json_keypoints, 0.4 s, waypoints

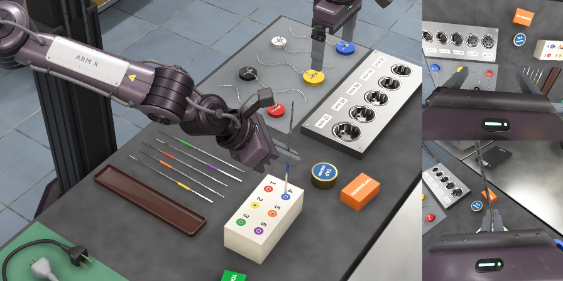R 670 -168 163, 50 58 -64, 76 -65 0, 4. L 610 74 236, 0 0 -100, 0 -100 0, 110. Camera 1108 -977 1053, -45 58 -68, 80 60 -1
{"right": {"points": [609.4, -237.5, 239.5, 660.6, -159.8, 162.7, 678.7, -175.5, 162.6]}, "left": {"points": [609.8, 73.7, 355.9, 609.6, 9.0, 235.8, 609.5, 139.0, 236.1]}}

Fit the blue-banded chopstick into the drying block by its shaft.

{"right": {"points": [610.4, -238.0, 230.6, 662.9, -161.6, 153.8, 678.2, -174.8, 153.8]}, "left": {"points": [609.7, 73.7, 355.9, 609.5, 8.9, 235.8, 609.5, 138.9, 236.0]}}
